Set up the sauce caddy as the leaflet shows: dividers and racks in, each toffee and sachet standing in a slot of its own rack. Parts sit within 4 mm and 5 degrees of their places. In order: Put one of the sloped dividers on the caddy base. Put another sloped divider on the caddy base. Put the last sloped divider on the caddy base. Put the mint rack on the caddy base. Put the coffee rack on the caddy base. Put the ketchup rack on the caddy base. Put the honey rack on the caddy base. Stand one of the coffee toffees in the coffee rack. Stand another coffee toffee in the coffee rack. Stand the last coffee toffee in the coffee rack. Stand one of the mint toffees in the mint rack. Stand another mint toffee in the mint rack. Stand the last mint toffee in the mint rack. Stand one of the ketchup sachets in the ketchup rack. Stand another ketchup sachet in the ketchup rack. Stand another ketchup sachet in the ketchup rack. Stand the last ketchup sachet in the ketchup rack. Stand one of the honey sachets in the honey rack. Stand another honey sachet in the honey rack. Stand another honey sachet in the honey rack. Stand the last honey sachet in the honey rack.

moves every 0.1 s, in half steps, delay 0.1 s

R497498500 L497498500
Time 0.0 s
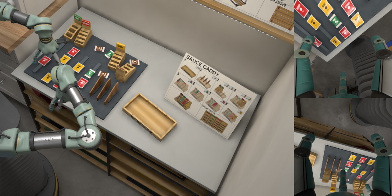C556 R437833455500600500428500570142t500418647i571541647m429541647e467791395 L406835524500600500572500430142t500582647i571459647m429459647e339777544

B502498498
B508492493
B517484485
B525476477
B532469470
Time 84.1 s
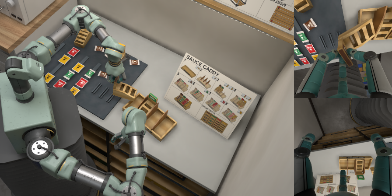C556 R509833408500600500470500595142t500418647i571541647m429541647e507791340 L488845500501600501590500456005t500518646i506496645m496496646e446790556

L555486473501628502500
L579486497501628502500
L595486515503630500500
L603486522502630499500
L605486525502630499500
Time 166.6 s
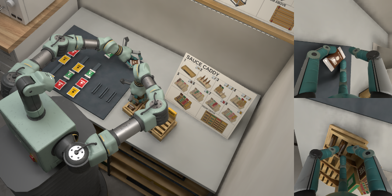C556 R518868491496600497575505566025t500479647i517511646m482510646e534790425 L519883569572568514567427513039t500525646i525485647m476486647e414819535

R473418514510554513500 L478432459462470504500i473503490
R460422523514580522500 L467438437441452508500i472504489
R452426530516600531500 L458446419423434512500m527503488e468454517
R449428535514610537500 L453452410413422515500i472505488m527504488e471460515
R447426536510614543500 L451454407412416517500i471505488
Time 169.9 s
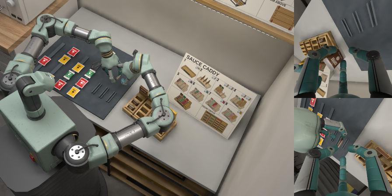C556 R499838506466588534574547452029t500478647i519511646m480511646e538795418 L487853514525595480419532550037t500525646i524488647m476487647e404794542

R477548516509498515500
R473554518507498512500 Lm536506482
R475550517
R481534512 Li463506482
R489520506
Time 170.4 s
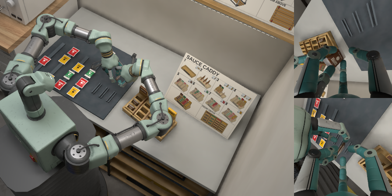C556 R494847509459583537570555455029t500478647i519511646m480511646e537805420 L487853514525595480419532550037t500525646i524487647m476487647e404794542

Li463506481
Lm537506481
R498498497
Rt500504500i497498500m503498500 Li462506481
Rt500505500i496498500m504498500
Rt500505500i496498500m504498500 Lm538506481
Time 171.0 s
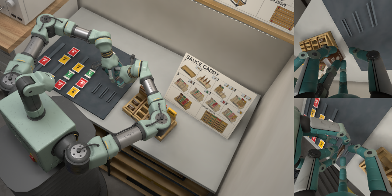C556 R494849510459583537570555455026t500479647i518510647m481511646e536805420 L487853514525595480419532550037t500525646i524487647m476487647e404794542

Rt500505500i496498500m504498500
Rt500501500i496498500m504498500 Lm538506480
Ri496498500m504498500 Li461506480
Ri496497500m500499500 Lm539506480
Rt500505498i497498498m502498498
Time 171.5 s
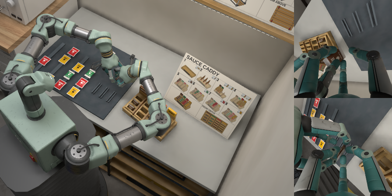C556 R493849510459583537570555455017t500482647i513508647m487509647e536805420 L487853514525595480419532550037t500525646i524487647m476487647e404794542

Rt500508497i495497497m505496497
hold
Ri496496497m504497498 Lt500505500i464503481m536504481
R500494497m502497499 L499496498t500513500i472498485m529499485
R500492497i497495498 L498492497t500518500i478494488m522495488
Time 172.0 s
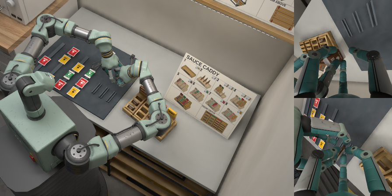C556 R493849510459583537570555455013t500484647i511508646m489508645e536805420 L487853514525595480419532550039t500528647i524487647m476487647e404794542

R499490498t500505498i499496499m501497499 L500490497i480493489m520494488
R498492497i500496499m500497499 L499488496t500507500i482494491m518494490
R496494498i499496499 L502490496500500500500i485495493m516495492
Rt500506498m500496500 L502490496i486494494m514495494
Ri498495499m500495500 Li488494496m512494496
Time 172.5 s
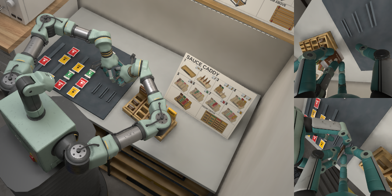C556 R494847510459583537570555455013t500484647i511508646m489509645e536804420 L487852514524595480419531549056t500544647i524479643m475480643e404794542

Li490494497m510493497
Li493495498m508493498
Ri498495498 Li495495499m506492499
Li497495500m504495500
Lt500502500i499497501m501496501
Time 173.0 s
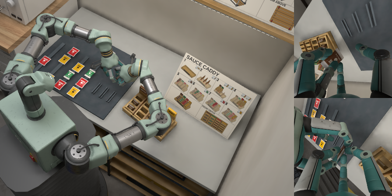C556 R494848510459583537570555455013t500484647i511507646m489508646e536804420 L487852514524595480419531550062t500544647i526474644m476473643e404793542

Ri500496499m499495499 Lt500510500i509493502m490494502
Rt500505498i501497500m498497500 Lt500510500i513493502m485493502
Li516494502m482494502
Ri501497500 Li514499501m486501501
Li509505500m491505501
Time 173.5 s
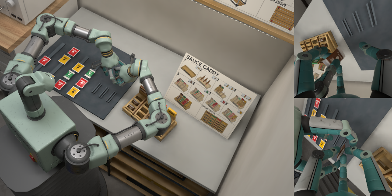C556 R493848510459583537570555455013t500483647i511507646m488508646e536805420 L487851514524595480419531550089t500553647i539466647m461466646e404793542

Li506506500m494507500
Li503505500
hold
Li500501500
hold
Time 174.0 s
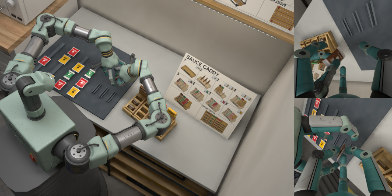C556 R493848510459583537570555455013t500484647i511508646m488508646e536805420 L487851514524595480419531550092t500554647i547473647m453473646e404793542

hold
L486500505
R502494496 L474502515
R507488492 L448508530496496505500
R511484489500496497500 L426512542491488512500
R519486483501484484500 L406522548481468527500
R530494480503468468500 L394530549473450544500
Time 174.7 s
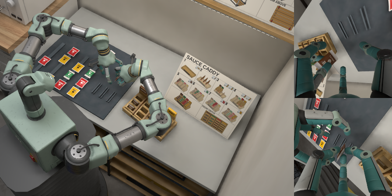C556 R495847509459584536571554455013t500484647i511508646m488508646e537803420 L480853519522595478416530546092t500554647i547473647m453473646e396794543

R542504475502446450500 L386536548465434560500
R550516474499428437500 L381540546467426571500
R554522471496414432500 L380542545470422579500
R555526470490408432500 L379542543475422585500t500496500i496502500m504502500
R558526470484404434500t500506497m500496499 L381542542483424589500t500488500i490506500m511506500
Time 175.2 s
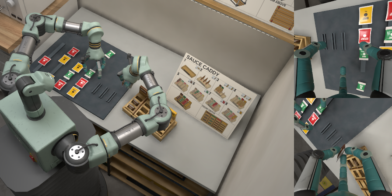C556 R503849504478595523596524490013t500484647i511508646m488508646e535791423 L457861529495593463400495501092t500554647i547473647m453473646e390796544

R558526470477402437500i500496499 L379542540488426593500i490506500
R558528470469400440500t500507497m501495499 L381542542498430595500t500489500i490506500m510506500
R556528472464404447500i500495499 L384542539502436594500t500494499i492505499m508505499
R549528475463414455500 L400534534506448584500t500497500i498501500m502501500
R541526478469430466500 L421526526507460568500t500494499i493504499m507504499
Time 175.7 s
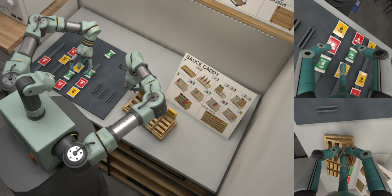C556 R515856498510599501585491552013t500484647i511507646m489508646e527780432 L433870538463577448432439459062t500539646i534481646m466481646e394798544

R526524485477454477500 L449514516507474545500t500500501i500500501m500500501
R516522488t500506497i501497499m499496499 Lt500501500
R507516492494490495500t500505498i501497500
hold
hold
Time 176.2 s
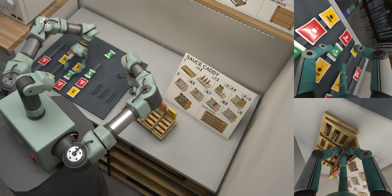C556 R520860496523597493568489573013t500483647i511507646m488508646e524779436 L424872541453568444456427448061t500539646i533481647m467481647e396800543

Rm499497500 L499498496
hold
hold
hold
hold
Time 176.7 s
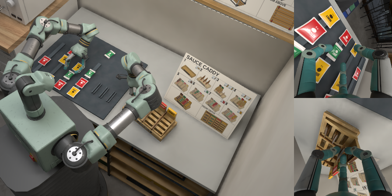C556 R520861496523597492567490573014t500483647i511507646m488508646e524780436 L424872541453568444456427448061t500539646i533481647m467481647e397800543

L499496496
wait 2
R499498498500504503500 L495504491
R499500498498506504500 L489516486
R500504500496510505500 L481530479
R500510500494510505500 L476542476
R500518500 L475542474
R499526498 L479538476t500496500i495503499m504502499
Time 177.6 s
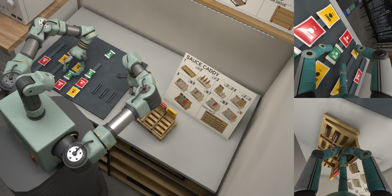C556 R520862496520597489571493570014t500483647i511507646m488508646e523782437 L422877538453568444456427448061t500539646i533481647m467481647e393803543

R497526500 L487528483500500500500t500489500i489506499m511506499
R494522502501500502500 L493518488t500488500m511506500
R494516502508500507500 Lt500490500i496502500m504502500
R497510500513498513500 Li500499500m499499500
R507508492522496521500 Lt500497499i493503498m507503498
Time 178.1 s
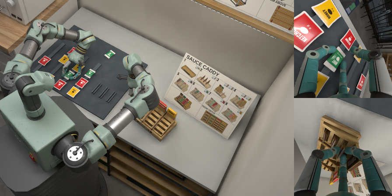C556 R519867497518598490572494569014t500483647i511507646m488508646e523785437 L420882536453568444456427448041t500526646i526486647m474486647e392806543

R513508487530494525500e565534430 Lt500493496i485508494m515508494
R517504487535494513500e563532428 Lt500488494i479512490m522512490
R516500488534494499500 Li480509491m520509491
R509496493527496492500 Lt500495498i481506492m518506492
R504496495517498492500 Lt500501501i483502494m516502494
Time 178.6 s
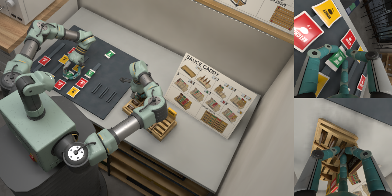C556 R522868496510599509570487570014t500483647i512507646m488508646e534789425 L420883536452568444456427448027t500514641i524494645m476493645e392806543

Lt500504502i485501495m514501495
L499498498t500505502i487500496m513500496
Lt500504502i488499497m511499497
Lt500503501i489499497
hold
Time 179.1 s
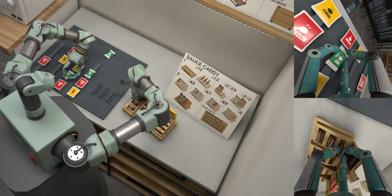C556 R522868496512598514569481570014t500483647i512507646m488508646e535789423 L419883536453568444456427448031t500519643i524493645m475493645e392806543

hold
R500498497502498496500t500503499i500499500m500498500 Lt500499500i487501496m513501496
R500496497504496495500t500501500i500499500m501500500 Lt500498499i485502495m514502495
R499496496505494494500t500498500i501501500m499501500 Lt500497499m515503495
R499496496505492494500t500501499i501500500m502497500 Lt500498499m515502495
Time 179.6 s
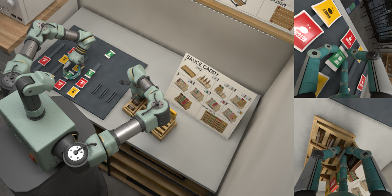C556 R522868496514598516568479571015t500482647i512508647m488509647e535789423 L419883536453568444456427448031t500519643i525492645m475492645e392806543

R499498496505494494500t500506498i496497498m504496498 Lm514502495
R499500496502494496500t500508497i493495497m506495497 Lt500501501i486501496m513502496
R499502496 Li487501496m513501496
R500502497500496500500 Lt500502501m512501497
R500502497500492500500i497496498 Li488501496
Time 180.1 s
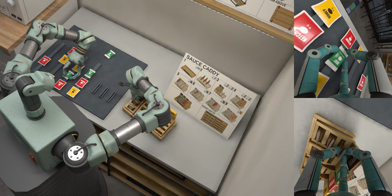C556 R522868496516597518564476573011t500483647i509508646m490507646e535788423 L419883536453568444456427448031t500519643i525492645m475492645e392806543

R500502497500488500500 Lt500502500i489500497m511500497
R500500497502484499500
R500498497502484499500t500505498i498496498m502497498
R499494496506488495500t500502499i499499499m501499499 Lt500499500i487501496m513502496
R498490494509494493500t500499500i501500500m499500500 Lt500497499i485502495m515503495
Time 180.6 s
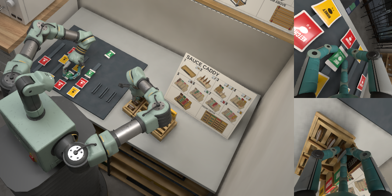C556 R522869496515597520557475578011t500483647i509508646m490507646e536789422 L419883536453568444456427448032t500521643i525492645m475491645e392806543

R498490494509496493500t500498500i502501500m498501500 Lt500496499i484503494m515503494
Rt500497500i504501500m497502500 Lt500498499i485503494
Rt500497500m497502500 Lt500501500i486502495m514502495
R499496498502500499500 Li487501496m512501496
Rt500501500i503501501m497501501 Lt500502501
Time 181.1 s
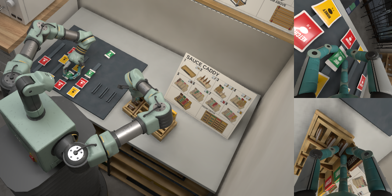C556 R522868496518596524555470578019t500479647i513510646m487509646e537788420 L419883536453568444456427448031t500519643i525493645m476492645e392806543

Ri503500501m497500501
R499492496 L500494497t500499500i486501496m514502496
R499472496i502500500 L499486496
R498448497501502502500t500497500i504502500m496502500 L500472497500502500500m513502496
R491430502502510506500 L508454494499504493500t500501500i487501496
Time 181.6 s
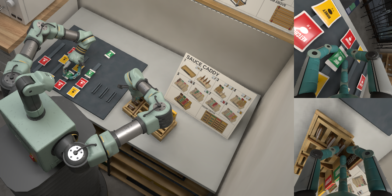C556 R522865496518595524555470578022t500480647i516510646m484510647e537786420 L419881536452568444456427448031t500518643i525492645m476492645e391805543

R479424506502522516500 L518438491497510482500i488500496m512501496
R461432515502546532500i502500500 L545432480494524459500t500502501m511500497
R442440522502568549500i501500500 L570434473492538438500i489500497
R426448529498586560500 L593438463493552419500t500500501i487501496m512501496
R420450534495596565500 L606442461496560410500t500499500
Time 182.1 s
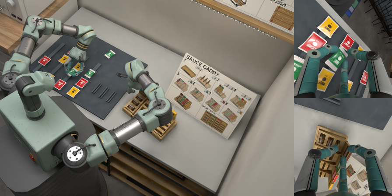C556 R514852500504597522582484556028t500478647i519511647m481511647e535783421 L429871533463578449429441461032t500520644i525492645m476491646e387799544

R417452536487600565500 L611444457502568408500i488501496
R414450536483602566500 L614444457507572408500t500501500m511501497
R413452535475602565500 L615444456514576411500i489500497m510500497
R414452536469600564500 L614446455521578413500t500502500i490500497m509500497e506486501
R417454534464594561500 L614446455528580415500
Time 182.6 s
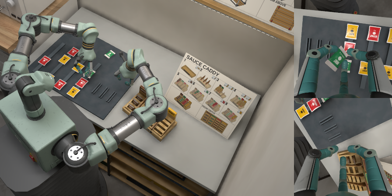C556 R497843507475595518596527490028t500478647i519511647m481511647e531787429 L451861525494593463400495504033t500521644i525491646m475491646e385796544

R425458530462584555500 L613448456533580421500i489500497m511501497
R443466521469562542500 L602452459536574432500t500497499i487502495m514503495
R463478514478540527500 L586458464533562444500t500495498i484504494m516504494
R481486505488522514500 L559470475523542462500m517504494
L533482484516524478500m516504494
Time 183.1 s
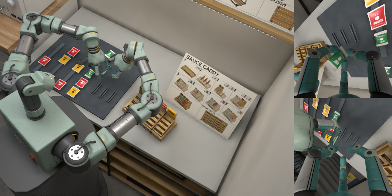C556 R486838512456589514573544448028t500478647i519511647m481511647e526790435 L471853518523595478420531551030t500517642i524492645m475491645e388794544

R496496498 Lt500501500i485502495m514503495
Lt500502501i486501496m513502496
Li487501496m512501496
Lt500502501i488500496
hold
hold
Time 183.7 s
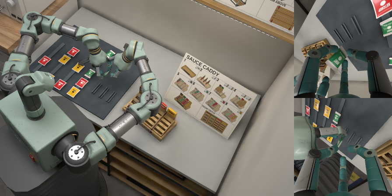C556 R485837513456588514571545446028t500478647i519511647m481511647e526791435 L473852518526594480424533556031t500519643i525492645m475492645e388794544

hold
R494506495508502501500 Lt500499500i487501496m513501496
R485518494517506502500e521544478 Li486502496e506502501
R475536494526508505500 Lm513502496
R466546496531510507500 Li487501496m513501496
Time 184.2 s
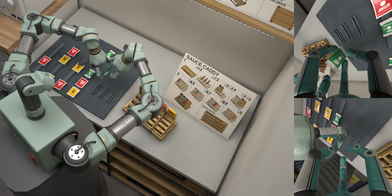C556 R484840513455587521570549448028t500478647i519511647m481511647e529795432 L473852518526594480424533556031t500519643i525492645m475492645e388794544

R466550501526508505500 Lt500501500m512501496
R466546506 L500496497i488500496
R475532507 Lt500502501i489500497m511500497
R484520505
Li488501496
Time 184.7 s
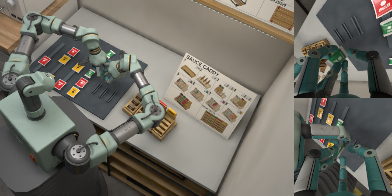C556 R478848514455583532567556451028t500478647i519511647m481511647e530805430 L473852518526594480424533556032t500520644i525492646m475491645e388794544

hold
Li489500497
Rt500505500i497498500m503498500
Rt500506500i496497500m504497500 Lm510501497
Rt500506500m504497500
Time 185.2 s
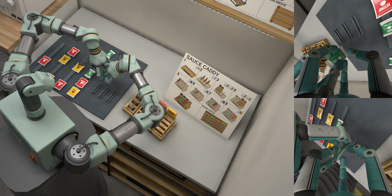C556 R478849514455583532567556451023t500481647i517510647m483510647e530806430 L473852518526595480424533556033t500521644i525492646m475491646e389794544

Rt500506500i496497500m504497500 Li490500497m510500497
Rt500501499i495498500m505497500 Lt500501500
Ri498499500m501500500
Rt500505497i496498497m504497497
Rt500509497i495496497m505496497 Lt500499499i488501496m511502496
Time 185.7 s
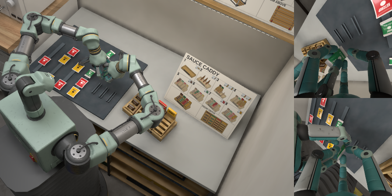C556 R478849515455583532567556451017t500483647i514508647m486508647e530806430 L473852518526595480424533556034t500522644i525491646m475491646e389794544

Rt500507498i497497498m504497498 Li489503496
R500494497i497496498 L500496497t500506501i496498498m504498498
Rm502496498 L500494497t500521503i511490501m489490501
R500492497 L500492497t500530503i521484501m480485501
R499492496 L500490497t500525502i521484501m479484501
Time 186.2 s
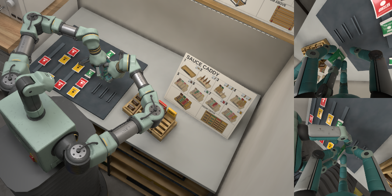C556 R478848515455583532567556451015t500484647i513508646m488508646e530805430 L473852518526594480424533556059t500539646i533484647m468483646e389794544

R499490496 Lt500514500i514489500m486490500
L499492496i505495500m494496500
hold
hold
R500496497i498495498m501497499
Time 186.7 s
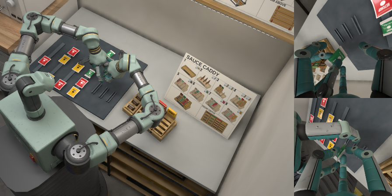C556 R478847514455583532567556451015t500484647i513508646m488508646e530805430 L473851518526594480424533556090t500553647i546473647m454474647e389793544

hold
hold
L489498506
R502494496 L474498515
R507490492 L449498535
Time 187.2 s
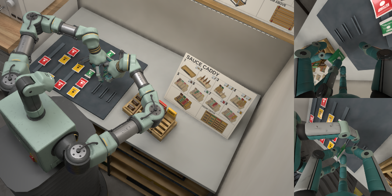C556 R478847514455583532567556451015t500484647i513508646m488508646e530805430 L472851518526594480424533556090t500553647i546473647m454474647e388793544

R516484485502496499500m500496499 L423496554
R537488466507480489500 L403486577
R561496445514460476500 L391478592
R588512421522434463500 L399472591
R609522403526414455500i499496499m500497500 L416474578
